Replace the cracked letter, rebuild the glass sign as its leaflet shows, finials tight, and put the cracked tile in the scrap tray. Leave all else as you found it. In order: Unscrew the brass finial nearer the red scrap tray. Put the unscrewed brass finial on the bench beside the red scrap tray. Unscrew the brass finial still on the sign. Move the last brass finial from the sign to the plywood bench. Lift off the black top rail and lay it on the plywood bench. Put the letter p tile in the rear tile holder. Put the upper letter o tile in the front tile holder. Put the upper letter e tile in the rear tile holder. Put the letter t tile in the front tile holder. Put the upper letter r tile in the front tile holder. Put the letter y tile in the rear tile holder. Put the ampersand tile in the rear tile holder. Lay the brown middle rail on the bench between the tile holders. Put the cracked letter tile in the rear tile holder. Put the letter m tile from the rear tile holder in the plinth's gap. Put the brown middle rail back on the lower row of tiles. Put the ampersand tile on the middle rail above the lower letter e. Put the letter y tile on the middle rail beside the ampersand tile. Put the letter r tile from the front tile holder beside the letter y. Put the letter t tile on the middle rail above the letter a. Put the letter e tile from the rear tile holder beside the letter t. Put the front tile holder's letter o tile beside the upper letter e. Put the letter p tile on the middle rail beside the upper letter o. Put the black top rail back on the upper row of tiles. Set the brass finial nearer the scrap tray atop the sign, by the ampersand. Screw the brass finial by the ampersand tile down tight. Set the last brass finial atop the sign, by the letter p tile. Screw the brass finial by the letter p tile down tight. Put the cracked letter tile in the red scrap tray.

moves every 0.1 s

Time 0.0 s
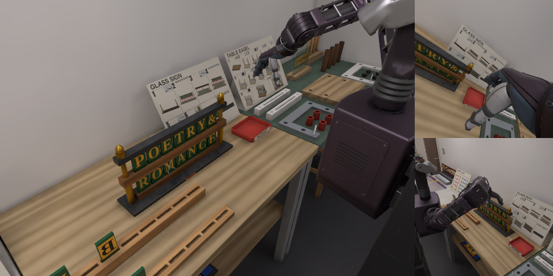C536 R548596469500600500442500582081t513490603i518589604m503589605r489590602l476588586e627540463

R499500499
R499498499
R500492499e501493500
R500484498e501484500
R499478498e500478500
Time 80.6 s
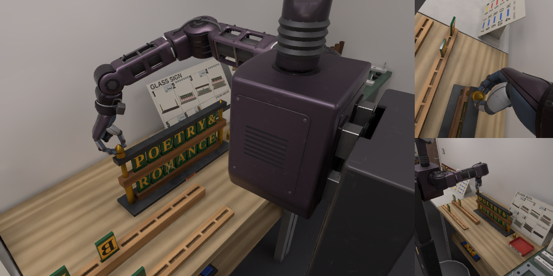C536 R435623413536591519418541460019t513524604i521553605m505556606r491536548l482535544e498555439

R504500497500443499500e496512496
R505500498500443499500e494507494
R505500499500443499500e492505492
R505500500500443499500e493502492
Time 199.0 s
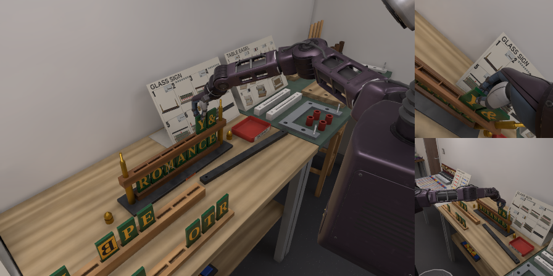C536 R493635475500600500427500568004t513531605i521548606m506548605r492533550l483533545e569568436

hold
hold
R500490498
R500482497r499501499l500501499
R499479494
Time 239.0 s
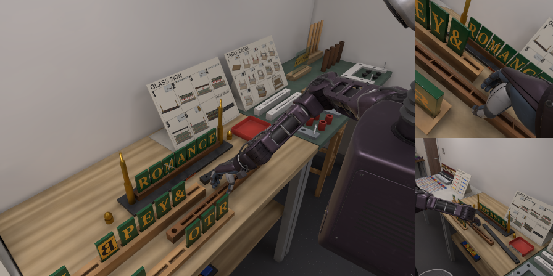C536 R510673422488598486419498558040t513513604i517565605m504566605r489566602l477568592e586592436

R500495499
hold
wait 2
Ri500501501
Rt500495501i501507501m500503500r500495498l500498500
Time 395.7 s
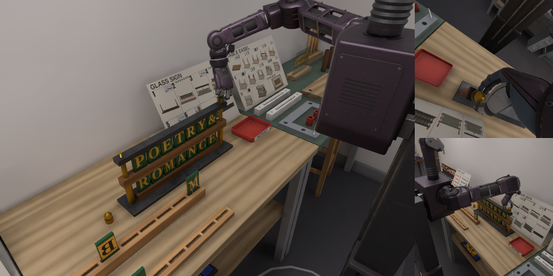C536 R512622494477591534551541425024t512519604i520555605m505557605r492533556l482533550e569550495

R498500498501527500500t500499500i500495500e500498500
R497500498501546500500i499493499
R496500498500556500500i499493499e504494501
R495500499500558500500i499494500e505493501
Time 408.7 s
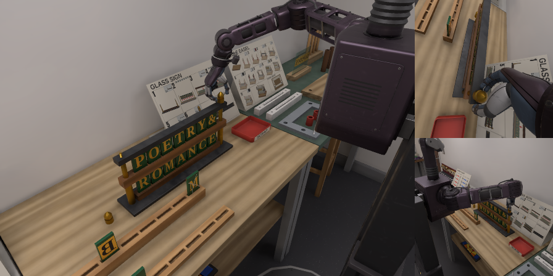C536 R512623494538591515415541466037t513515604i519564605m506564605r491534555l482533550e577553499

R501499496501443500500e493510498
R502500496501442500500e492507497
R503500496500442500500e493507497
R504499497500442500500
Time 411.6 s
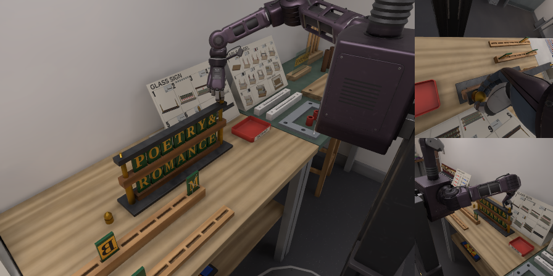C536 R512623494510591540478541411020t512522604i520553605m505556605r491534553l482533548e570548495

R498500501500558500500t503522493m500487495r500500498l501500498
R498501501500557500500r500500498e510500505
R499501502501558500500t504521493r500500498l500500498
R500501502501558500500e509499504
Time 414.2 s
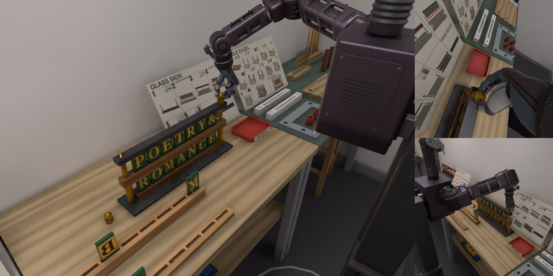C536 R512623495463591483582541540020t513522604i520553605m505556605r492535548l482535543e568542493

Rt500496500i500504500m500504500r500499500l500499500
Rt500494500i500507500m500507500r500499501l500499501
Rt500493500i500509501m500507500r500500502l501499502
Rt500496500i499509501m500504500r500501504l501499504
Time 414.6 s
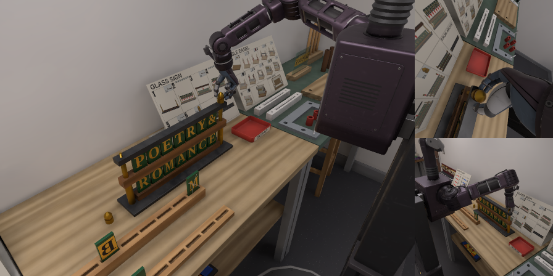C536 R512623494463591482582541540032t513516604i521560605m505562605r492534549l482533544e568543493

Ri499504501r500500503
R500499499500493500500
R499499500500473500500i500499500r500500502l500500501
R499500501500454500500r500500502l500500502
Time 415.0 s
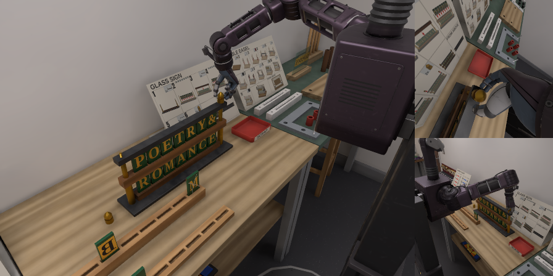C536 R512623494466591476574542552037t513515604i520564606m505564605r492534552l482532548e569543493

R498500501500445500500e508499504
R497499500500443500500r500500502
R497499499501443500500l500500501
R497499499500442500500
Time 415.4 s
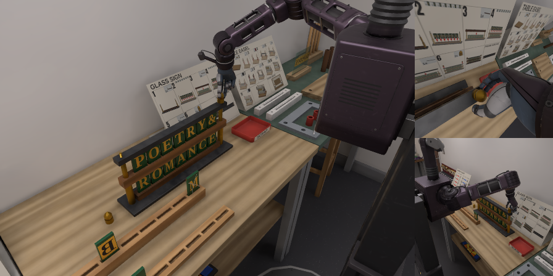C536 R512623494493591459516541590037t513515604i520564605m505564605r492534555l482532549e572543495

R497499498500442500500
R497499498500443501500
R497500497500443501500
R498500496500442500500
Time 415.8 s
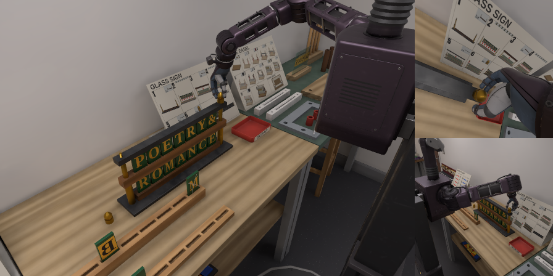C536 R512623494525591467446541573037t513515604i520564605m505564605r492534555l482532550e576547498

R498499496500443500500
R499499496500443500500
R499499496500442501500e502510502
R500500495500442501500e498508500
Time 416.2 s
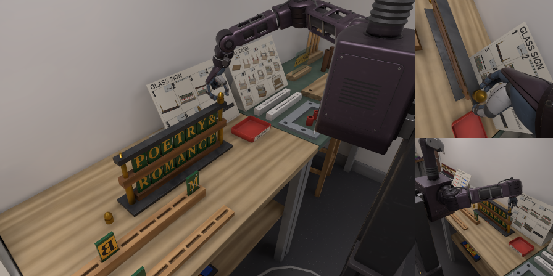C536 R511623494541591495410541512037t513515604i520564605m505564605r492534555l482532550e578551499

R501500495500442500500
R502499495500442500500
R502499495500442500500e494508498
R502500496500443500500e493505497
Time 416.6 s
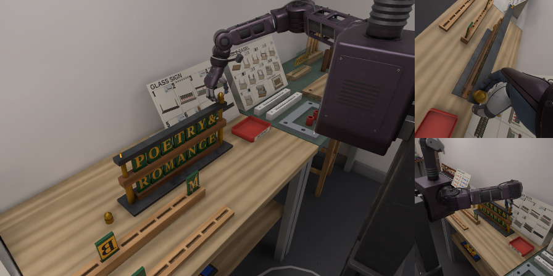C536 R512623494532591526429541442037t513515604i520564605m505564605r492534555l482532550e576555498

R503500497500443500500e493505497
R503500497500443500500
R503500497500442500500
R503499498501442500500
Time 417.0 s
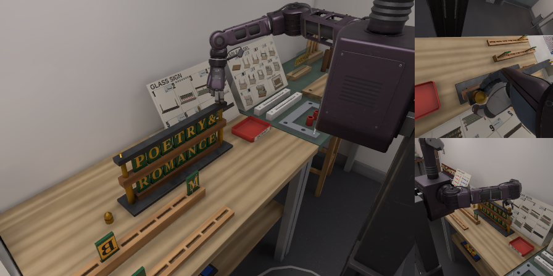C536 R512623494503591541493541409037t513515604i520564605m505564605r492534555l482532550e573558497

R504499499501443500500
R503499500500449500500
R502500499500470500500
hold
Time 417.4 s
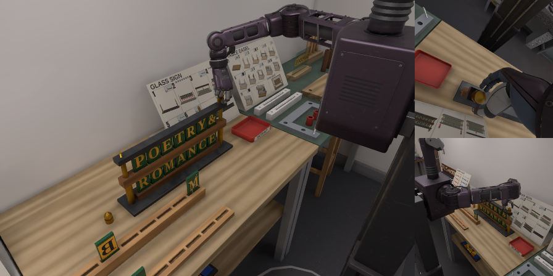C536 R512623494477591534550541424037t513515604i520564605m505564605r492534555l482532550e571558496

R500499499500498500500
hold
hold
Rt500502500i500497500m500497500e499496500
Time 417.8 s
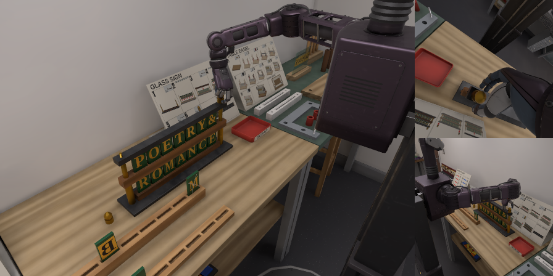C536 R512623494477591534552541425037t513515604i520564605m505564605r492534555l482532550e571558496

Rt500505500i500494500m500495500
Rm500495500
Ri500494500m500495500
Rt500503500i500494500m500495500
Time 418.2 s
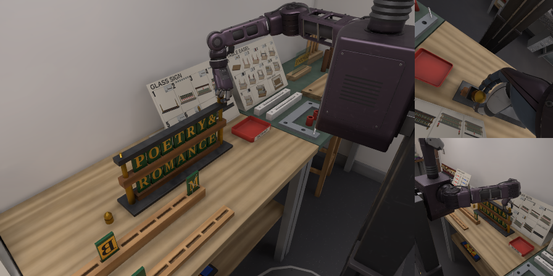C536 R512623494477591534552541425027t513519604i520558606m505558605r492534555l482532550e571557496

Rt500503500i500494500m500495500
R500500498500501500500i500499500m500495500
R499500498500516500500t500501500i500497499m500499499
R498500498501538500500t501510498i499493498m500495498r500500499l500501499
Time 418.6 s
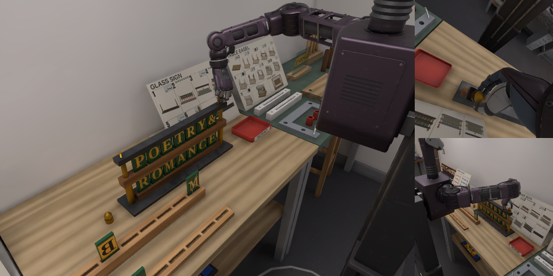C536 R512623493479591535545541421023t513519604i520555606m505555606r492534555l482532550e571557496

R497500499501552500500t502519495i499490497m500492496r500500497l501500498
R497500499500557500500t503523493i498489497m500489496
R497500500500558500500i498491497m500489495l501500498
R497500500500558500500t504522493i498490497m499487495r500500498l500500498
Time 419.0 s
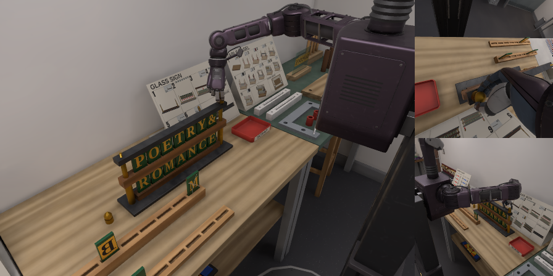C536 R512623494510591540478541411020t511521604i520552605m505556605r492534552l483533548e573558497

R498500501500558500500t505522493r500500498
R499501502501557500500r500500498l500500498
R499501502501558500500
R500501502501558500500r499500498l500501498
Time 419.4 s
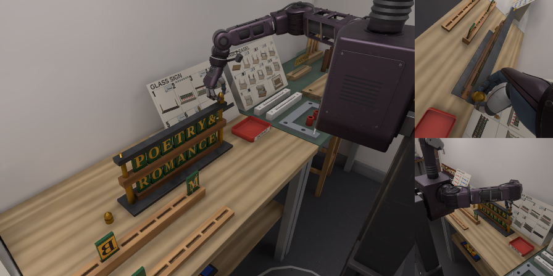C536 R511623494536591520421541455020t511522604i520552605m504555605r492534550l482533545e577557499

R502501502500558500500
R503501502500558499500
R503501501500557499500m500486494r500501499l500501499
R504501501501557499500e490465493
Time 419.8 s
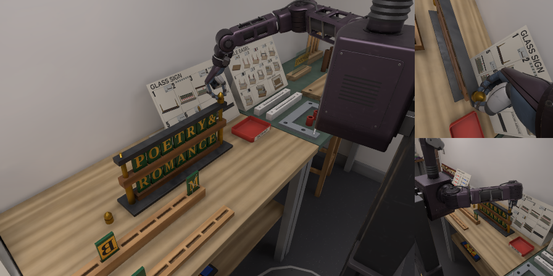C536 R511623495539591488412541525019t511522604i520552605m504556606r491534549l482534544e579555500

R505501500501558499500e488466492
R506501500500558498500
R506501498500558499500i498489496r500501499l500501499
R506501497500557499500
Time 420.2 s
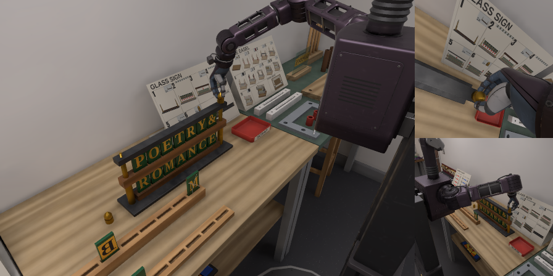C536 R511623495518591463458541581019t512522604i520553605m504555605r492535548l482535543e576546498

R506501496500557499500e489496495
R505501495499558498500e488496494
R504501495499557499500e486496493
R504501494499557499500e487497493
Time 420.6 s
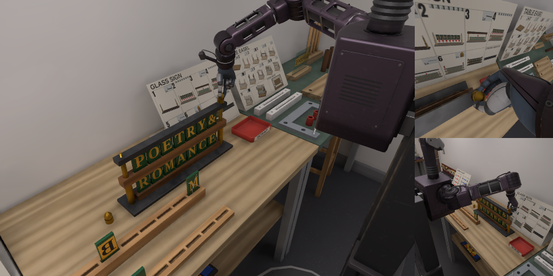C536 R512623495486591461530541586019t513522604i520553605m504555605r492535547l481535543e572544496

R503501493499558499500e488500494
R502501493499557499500e490502495
R501501494499541499500e494503497
R500501495499519500500e498502499
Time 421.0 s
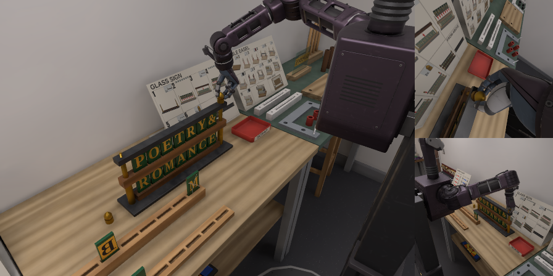C536 R513623495464591481580541543019t513522604i520553605m504555605r492535547l481535543e569543494

hold
R499501496499500500500
hold
Rt501515496i499493498m501492497
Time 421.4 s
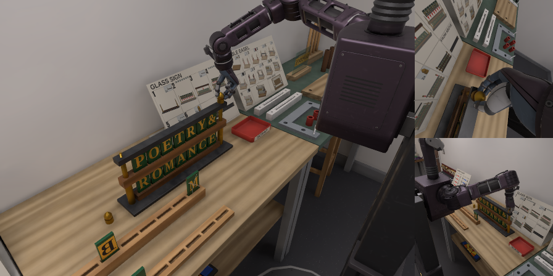C536 R513623495463591482582541539019t514522604i520553605m504555605r492535547l481535543e568543493

Rt500503499i500498499m500498499
Rt500498500i500502500m500502500
R499501497t500496500i500504500m499504500
Rt500494500i500508500m500507500r500500501l500500501
Rt499494500i499511500m500508500r500500503l501498502
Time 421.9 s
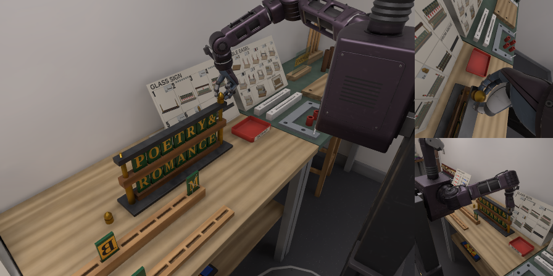C536 R512623494463591482582541540027t514518604i521557605m504559605r492535547l481535543e568544493

Ri499510500m501505500r500499503l501497503
Rt499498500i499504500r500499506l500499503
R501500499500493500500i500499500m501500500r500499504l500500502
R500500500500473500500r500500503l500500502
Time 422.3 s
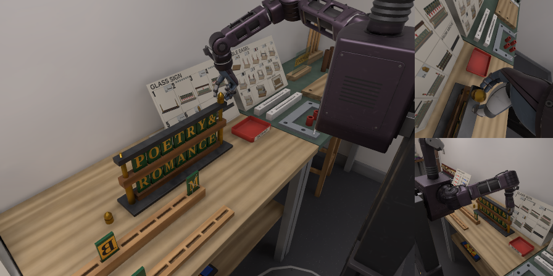C536 R512624494464591480581541542037t513514604i520565605m505564605r492534553l482533546e569544494

R498499501500454500500r500500502
R497499501500445500500t500501500e509498504
R497499500500443501500l500500501
R497499499501442501500r500500501l500500501e508498504
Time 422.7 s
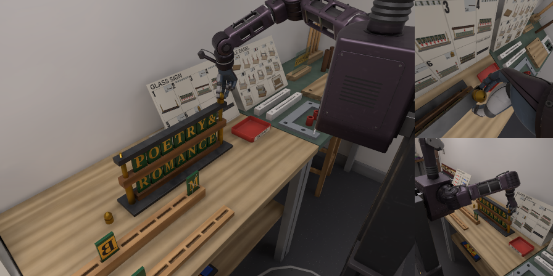C536 R512624495485591461534542584036t513515604i520564605m505564605r492534555l482533548e572544495

R497499498501443500500l500500501
R497499498500443500500l500500501e512509507
R497500497500443500500l500500501
R498500498500443501500
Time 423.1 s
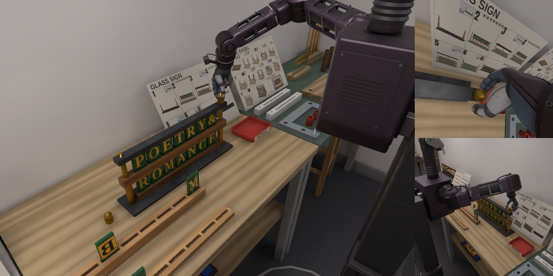C536 R512624494517591462462541583036t513515604i520564605m505564605r492534555l482533549e575546498

R498499497500442500500l501500501
R498499496500442500500
R498500495500442500500e503510502
R499500495500443500500e501509501
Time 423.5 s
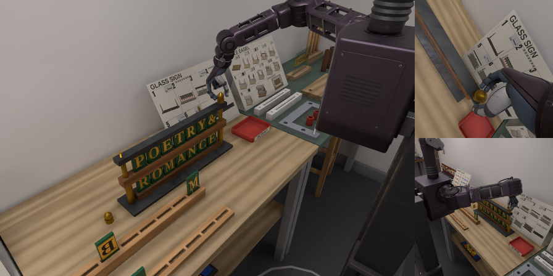C536 R511624494539591487414541529036t513515604i520564605m505564605r492534555l482533550e577550499

R500499495500443500500e499508500
R501499495500442500500e499510500
R502500495500442500500e497511499
R502500495500442500500e495509498
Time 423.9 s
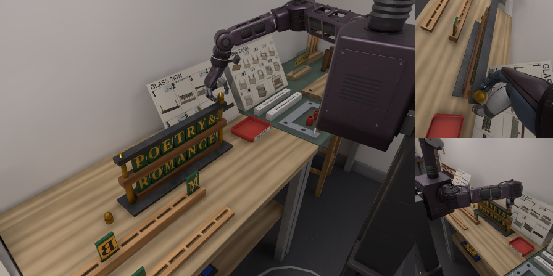C536 R512624494537591519419541459036t513515604i520564605m505564605r492534555l482533550e576554499

R502500496500441500500e493506496
R503499497500442500500e492504497
R503499497500443500500
R503499498500442500500
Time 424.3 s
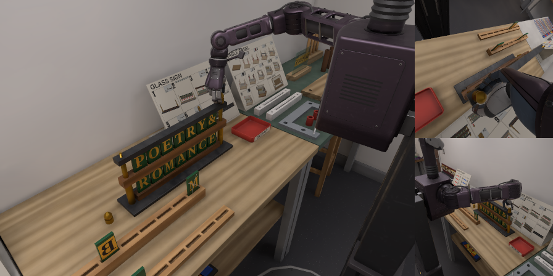C536 R512623494511591540475541412036t513515604i520564605m505564605r492534555l482533550e573557497

R504501498500442500500
R504499499500443500500
R503499499500449500500
R501499499500469500500
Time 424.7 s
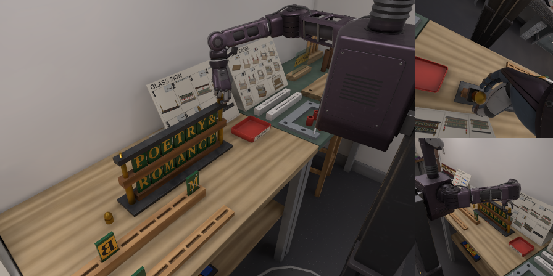C536 R512624494480591536544541420036t513515604i520564605m505564605r492534555l482533550e572559497

hold
hold
hold
Rt500505500i500495500m500495500e500495500
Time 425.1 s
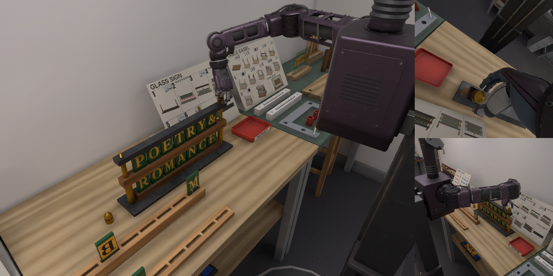C536 R512624494477591533551541425036t513515604i520564605m505564605r492534555l482533550e571558496

hold
Ri500495500m500495500
Rt500504500i500495500m500495500
Rt500499500i500495500m500495500
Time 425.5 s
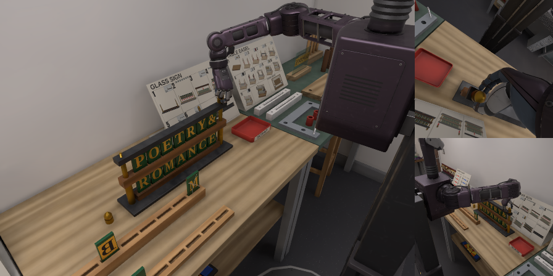C536 R512624494477591534551541424026t513519605i520558605m505558605r492534555l482533550e571557496

Ri500495500m500495500
Ri499500500m500494500
Rt500508499i499497499m500497499
Rt501517496i499494498m500494497r500500498l500500498
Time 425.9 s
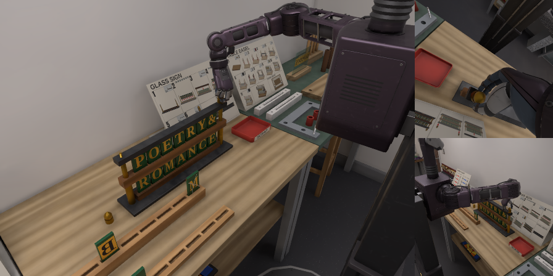C536 R512624493477591534551541424024t513518605i519555605m505554606r492534555l482533550e571557496

R500500500i500493498m500493496
R500500499501506500500t501517496i500493498m500491496r500500497e499497500
R499500498501526500500i499493498m500489495l500500498
R498500498500546500500t502518495r500500498
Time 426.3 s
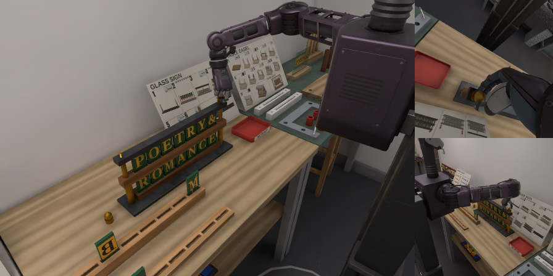C536 R512623493482591537540541418020t512521604i520552604m505555606r492534553l482533548e571556496

R497501499500555500500t503520494i499493498m499488495r500500498l500500498
R497501500500557500500t505521494i499493498m499487495r500500498l501501498
R497501500501558500500t505522493i499492498r500500498
R498501501500558500500
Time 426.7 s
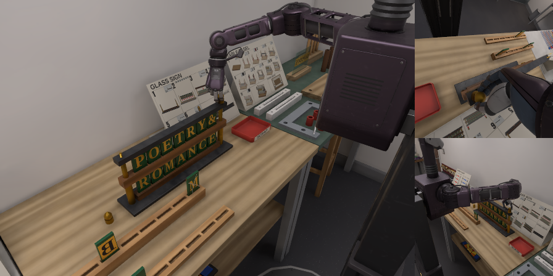C536 R511623493514591539470541414020t511521604i520552605m505555606r492534550l483534545e573557497

R499501502500558500500t506523492m500486494r500500498l500500498
R500501502501557500500
R501501502501557500500
R502501501500557500500t506522493i498491497r499501499l500501499
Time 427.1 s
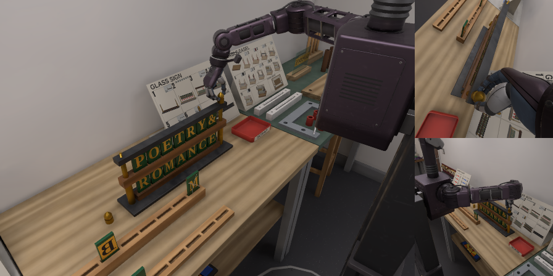C536 R511623494537591517417541463019t511522604i521552605m505556606r492534549l482534543e577556499

R502501501500558499500
R503501501500558499500e494468495
R504501500500558499500
R505501500500558499500t507522493r500501499
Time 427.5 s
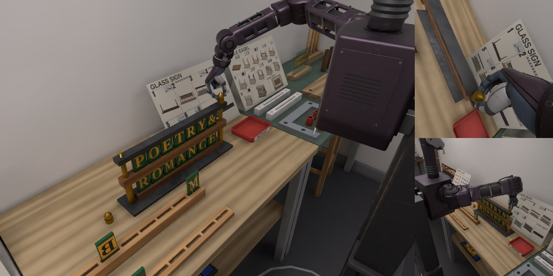C536 R511623495537591484415540535019t512522604i521553605m506556606r491535548l482535543e576547498

R505502499500557498500e498499499
R505502498500557499500e496502499
R505502497500557499500
R505501496500558499500
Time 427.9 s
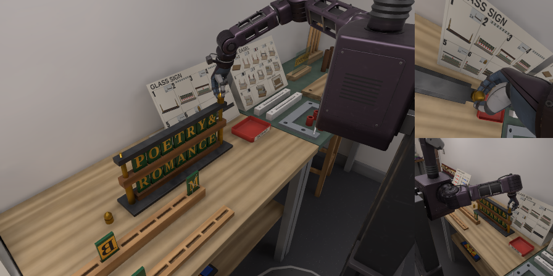C536 R512623495514591462466541585019t513522604i521553605m506556606r491536547l482535543e576546498

R504502495499558499500
R504502495499558499500e488497494
R503502494499557499500e485494492
R502502494499557499500
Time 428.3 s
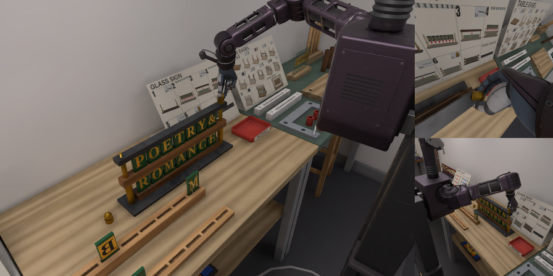C536 R512623495482591463539541583019t514522605i521553605m506555606r491536547l482535543e572544496

R501502494499557499500
R501502494499551499500
R500502495499531499500
hold
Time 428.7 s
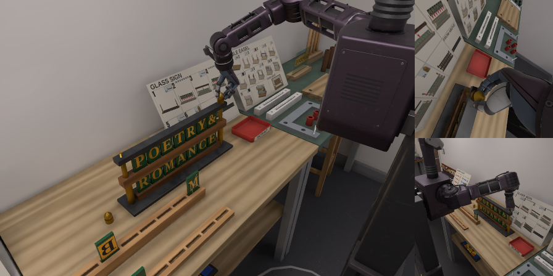C536 R513623494464591482581541541019t514522605i521553605m506555606r491536547l482535543e569545494

hold
Rt503520493m499488495
Rt501509498i499496499m500495498
Rt500499500i500501500m500501500
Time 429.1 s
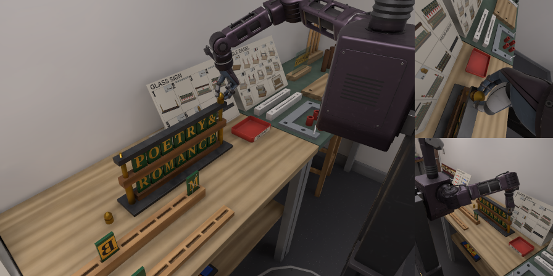C536 R513623495463591482582541540020t514521605i520553605m505554606r491536547l482535543e569545494

Rt500498500i500503500m500503500
Rt500496500i500505500m500505500
Rt500492500i500511501m500510500r500499502l500499502
R499500498t499493500i499512501m500508500r500499503l500498505
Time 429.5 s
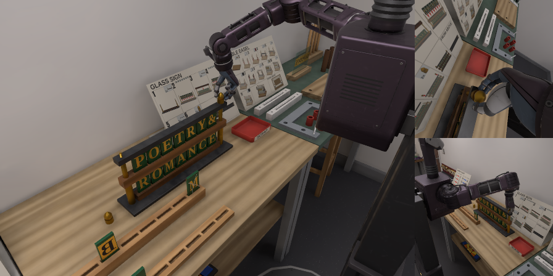C536 R512624494463591482582541540030t514517605i521558605m505560606r491535548l482535543e569546494

Rt499497500i499508500m500505500l500499504
Ri500502500r500499505
Ri500499500l500500501
Rt499501500i500498500r500499504l500500501
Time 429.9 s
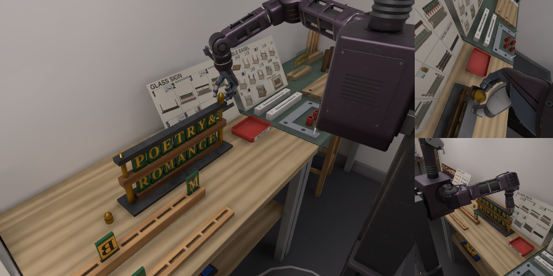C536 R512624494463591481582541540039t513514605i520565605m505564606r492534553l482533547e569546494

R499499499500483501500l500500501e501496500
R498499500500460501500l500500501
R498499501501445500500l501500501
R498500500501441500500l501500501e510500505
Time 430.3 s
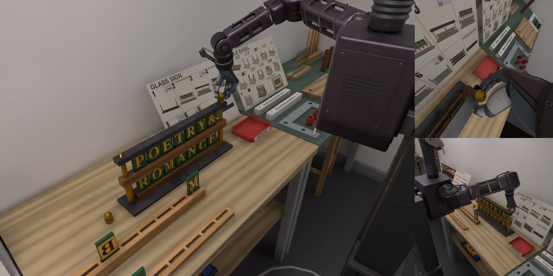C536 R512624494475591467555541572037t513514605i520564605m505564606r492533555l482533548e571545495

R497500500500440500500
R497500499500440500500l500500501e508500504
R497500498500440500500
R497499497500440501500
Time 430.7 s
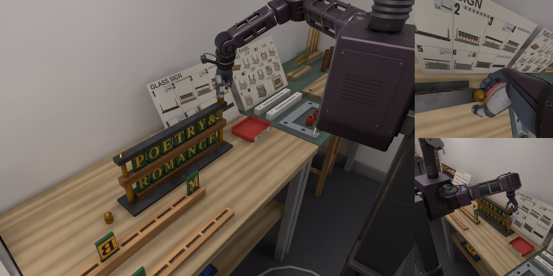C536 R512624494508591459483541589037t513514605i520564605m505565606r492533555l482533549e574545497

R497499497501440502500e509505505
R498500496503440503500
R499501495505440507500
R501503495505440510500e519508508
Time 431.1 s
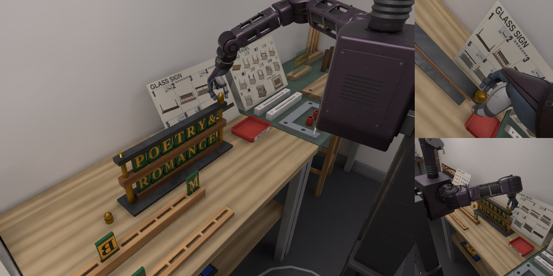C536 R511624494531593481420536547037t513514605i520564605m505565606r492533555l482533549e579548499

R502503496504441512500
R503503497502443513500
R503503498499446512500
R502503499496449511500
